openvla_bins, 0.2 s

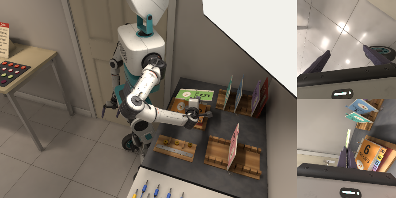R 283 2 1265, 35 -40 85, 7 91 40, 4. L -352 158 2033, -31 78 55, 88 2 47, 128. Base. Camera 1860, -2 -75 -67

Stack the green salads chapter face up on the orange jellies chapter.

116 140 152 140 119 146 0 128 128 128 128 128 128 255 128 128 128
